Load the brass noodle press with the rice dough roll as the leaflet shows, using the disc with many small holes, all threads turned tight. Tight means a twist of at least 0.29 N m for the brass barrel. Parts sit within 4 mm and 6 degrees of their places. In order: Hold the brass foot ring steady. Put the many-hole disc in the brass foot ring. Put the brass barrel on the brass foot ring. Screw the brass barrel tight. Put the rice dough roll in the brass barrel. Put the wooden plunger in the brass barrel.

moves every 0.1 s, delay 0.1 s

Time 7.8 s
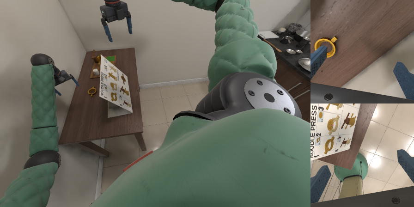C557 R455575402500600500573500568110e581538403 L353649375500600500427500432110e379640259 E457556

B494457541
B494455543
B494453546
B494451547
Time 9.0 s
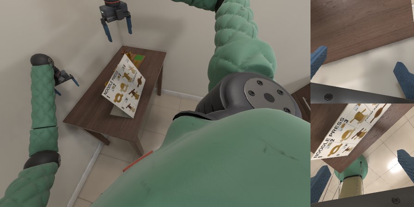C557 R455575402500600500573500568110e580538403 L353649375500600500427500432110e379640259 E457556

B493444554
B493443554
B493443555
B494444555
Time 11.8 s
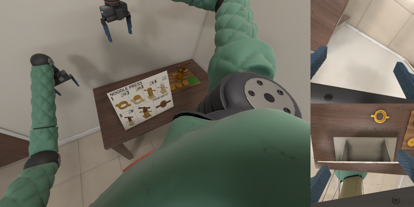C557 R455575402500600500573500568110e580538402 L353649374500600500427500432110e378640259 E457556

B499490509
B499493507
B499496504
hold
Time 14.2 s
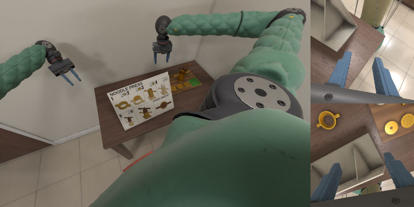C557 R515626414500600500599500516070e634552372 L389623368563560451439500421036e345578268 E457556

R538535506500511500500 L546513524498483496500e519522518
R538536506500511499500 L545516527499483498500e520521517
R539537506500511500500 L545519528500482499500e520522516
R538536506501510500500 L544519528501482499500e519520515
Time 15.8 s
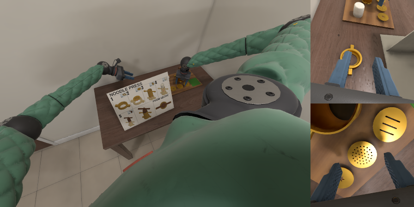C557 R556685422500600500597500475070e641553364 L460660417578556526532499405036e373606285 E457556

L515547511501492500500
L507550504e531527506
L501545500e528522505
L500532499500499501500e524518505
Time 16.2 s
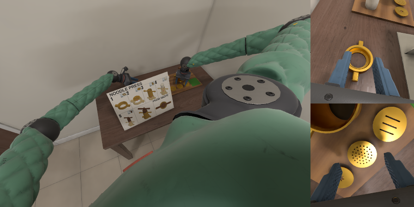C557 R556685422500600500597500476070e641553364 L464682421577556531538500408036e383616286 E457556

L500519498e519512504
hold
L499500498
hold
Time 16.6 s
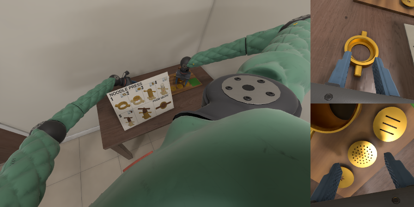C557 R556685422500600500597500476070e640553364 L464686420576557532539500408036e385619286 E457556

hold
hold
L500497499
R499496498 L500496498
hold
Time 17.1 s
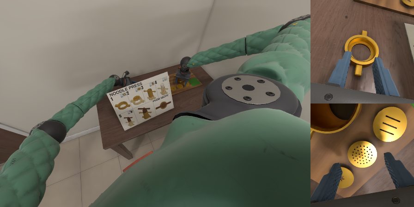C557 R556685422500600500597500476070e641553364 L464685420576557532539500408036e385619286 E457556

L500497498
hold
hold
L498508498501500500500
L496518497
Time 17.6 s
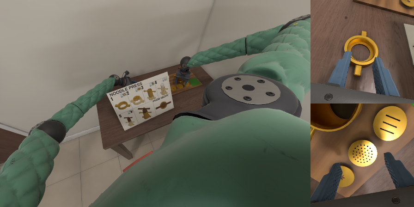C557 R556684422500600500597500476070e641553364 L464685420576557532539500408036e385620286 E457556

L498522497
L501518499
L501509499
hold
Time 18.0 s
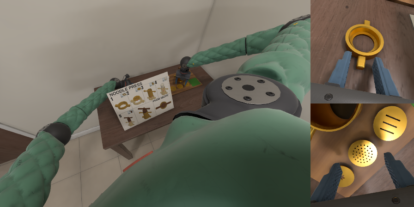C557 R556684422500600500597500476070e641553364 L463694420576556532539500408036e390624285 E457556

R500498498
L500498498500500500464
hold
hold
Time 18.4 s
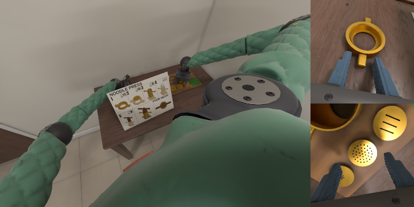C557 R556684422500600500597500476070e641553364 L463695420576556532539500408021e389624285 E457556

hold
hold
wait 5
R501508499
R501517500
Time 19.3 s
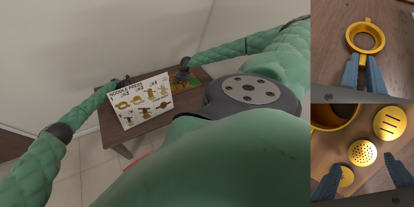C557 R556686422500600500597500475070e640554365 L463695420576556532539500408013e389625285 E457556

R501520500501500499500
R500516500
R501508499
R500501498
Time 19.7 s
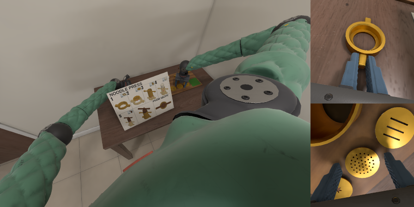C557 R556693423500600500597500475070e637555368 L463695420576556532539500408013e389624285 E457556

hold
R500498498500500500479
hold
hold
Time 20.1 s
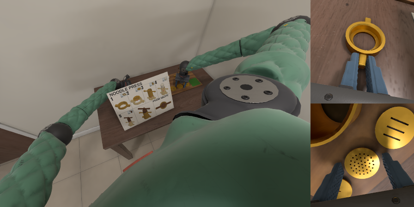C557 R556693423500600500597500475054e637555368 L463695420576556532539500408013e389625285 E457556

hold
hold
L500498499
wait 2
R500483498
R500467498
R500453499
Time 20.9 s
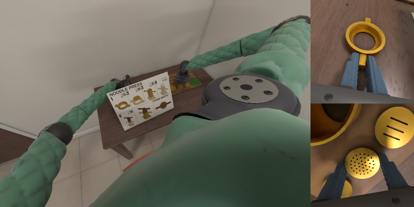C557 R556689422500600500597500475054e640554365 L463695420576556532539500408014e390624285 E457556

R500445499
R500442499e514495483
R498444498e512499485 Le509498507
R492445499500501500500e507500491
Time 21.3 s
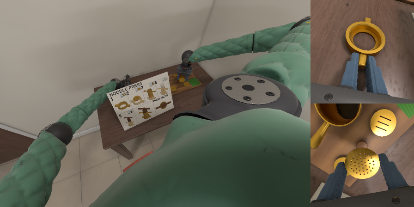C557 R556666423500600501597500475054e648550356 L463694420576556532539500408013e389624285 E457556

R483449499500502500500e500500501
R468466499499504500500
R454483500499505500500
R447501501500505500500
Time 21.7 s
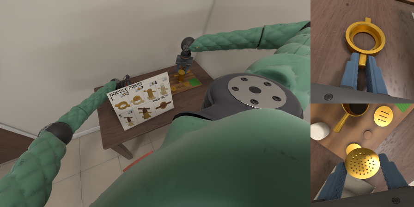C557 R543649423500600500596500471054e645551360 L463695421576556532539500408013e389624286 E457556

R446512501500505500500
R448517500500505500500
R447518499501505500500
R448517499501506500500
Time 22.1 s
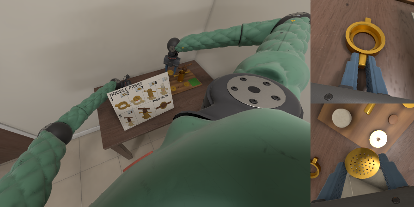C557 R524655423501600500593499464054e629555375 L463695420576556532539500408014e390624285 E457556

R447518499500506501500
R449517500500505501500e450512534
R447517500501505500500
R447516500501505500500
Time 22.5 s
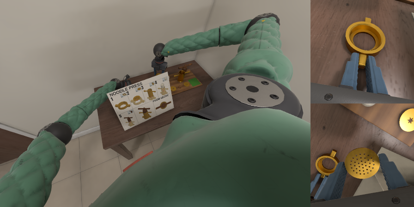C557 R499664424501600500590500456054e610559389 L463695420576556532539500408013e389624285 E457556

R448518499500505500500
R451518500500505501500
R454518500501505501500
R469520499501504500500
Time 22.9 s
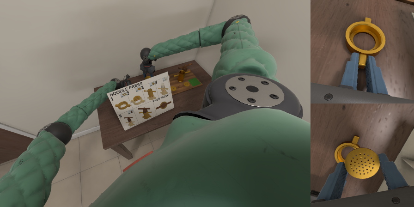C557 R480672424500600500587499450054e591566398 L464695420576556532539500408013e390623285 E457556

R484519498e474511508
R495512499e484505505
Re490503503
hold
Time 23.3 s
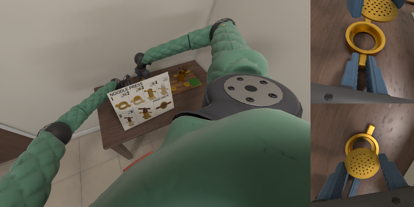C557 R474679424501600500585500448054e585568400 L464694420576556532539500408013e390623285 E457556

hold
R500509498
R500520498
R500524498
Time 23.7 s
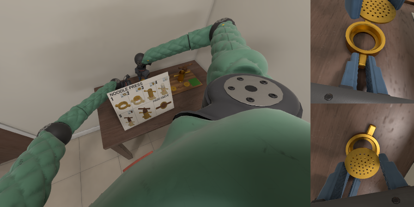C557 R474682424501600500585500448054e584570400 L464695420576556532539500408013e390624285 E457556

R501522498501500501500
R501517499
R501512498500500500513
R499505499
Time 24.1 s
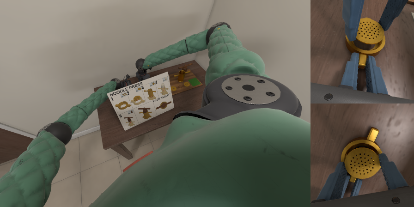C557 R474691424500600501585500448054e582573400 L464695420576556532539500408013e390623285 E457556

hold
hold
hold
hold
R504485499500501500509
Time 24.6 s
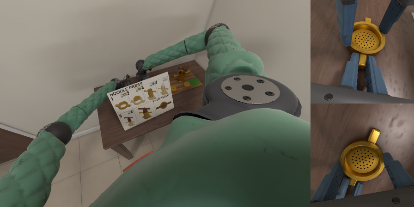C557 R474692424500600500585500448067e581573400 L464695420576556532539500408013e390624285 E457556

R510474501
R525471505500503500500
R540477507500505500500
R549481510500507500500e534487488
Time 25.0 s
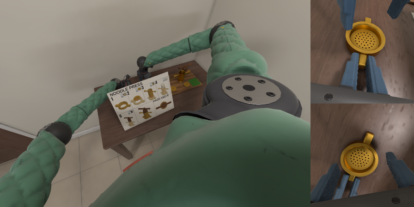C557 R484683426500600500583500444076e593568397 L464695420576556532539500408013e390623285 E457556

R550484511500507500500
R549485511500506500500
R550486510500506500500
R549486510500507500500
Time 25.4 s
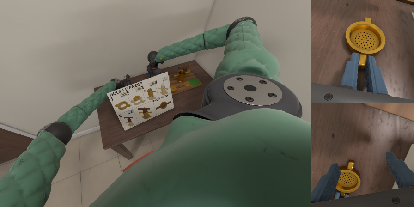C557 R502677431500600500578501437076e610562389 L464694420576556532539500408013e389624285 E457556

R549485510500507500500
R549485510500506500500
R549485510500506500500
R549485510500507499500
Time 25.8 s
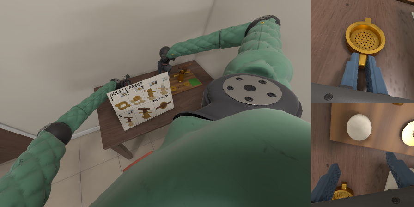C557 R526671437499600500571501429076e624558379 L463695420576556532539500408013e389624285 E457556

R549485511500507499500
R548485510500506500500
R550485510500506500500
R550486511500507500500
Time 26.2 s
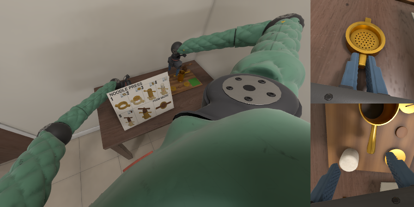C557 R544666441500600500564500424076e636554369 L463695420576556532539500408013e389624285 E457556

R546489510500506500500
R532500506500504500500
R516510502
R505509501500501499500
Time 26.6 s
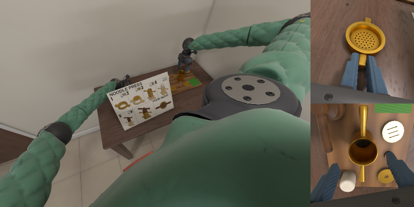C557 R560665445499600500559501419076e640552365 L463695420576556532539500408013e389624286 E457556

hold
hold
hold
hold
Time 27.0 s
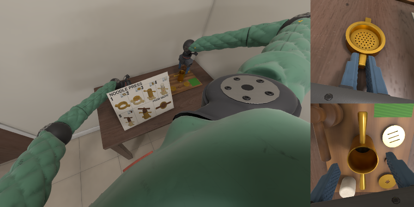C557 R561667445500600500558500419076e640552365 L463695420576557532539500408014e389624285 E457556

hold
R498508497
R496517496
R497521497
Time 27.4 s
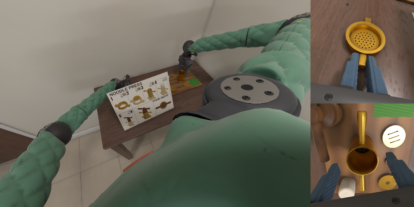C557 R560671445500600500558500419076e639553366 L463695420576557532539500408013e389624285 E457556

R499516499
R500509498
hold
hold
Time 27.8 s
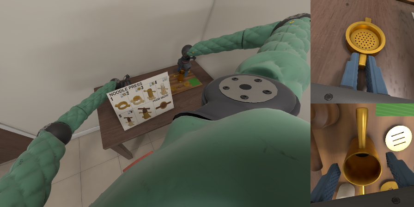C557 R560676444500600500558500419076e637554368 L463695420576557532539500408013e389624285 E457556

R500498499501500500474
hold
hold
hold
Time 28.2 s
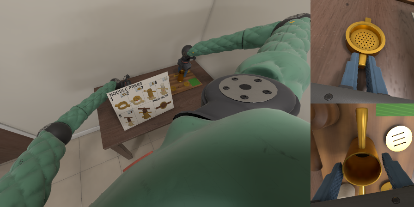C557 R560676445500600501558500419055e637554368 L463695420576557532539500408013e389624285 E457556

hold
hold
R500498498500500501494
hold
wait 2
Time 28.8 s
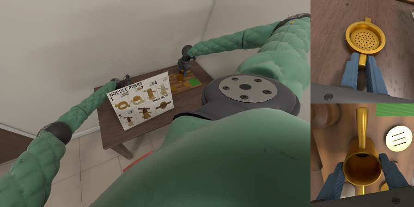C557 R560676445500600501558501419055e637553368 L463695420576557532539500408013e389624285 E457556

R498484498
R496469497
R487456496500499500500
R477454493500498500500
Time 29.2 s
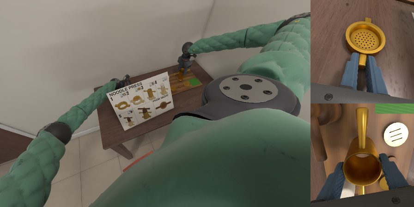C557 R556664443500600500559500419055e639552365 L463694420576557532539500408013e389624285 E457556

R462464490500497500500
R452478488500496500500
R446491487500495500500
R447497487500496500500
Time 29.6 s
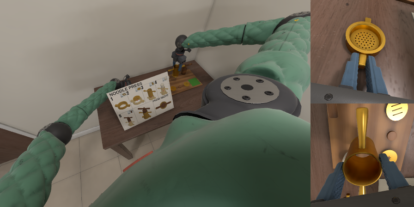C557 R536657439500600500564500423055e635553370 L463695420576557532539500408013e389624285 E457556

R448500486500496500500e468509529
R446499485500495500500e465508530
R446498486501495500500e461508530
R446499486500495500500e460510529
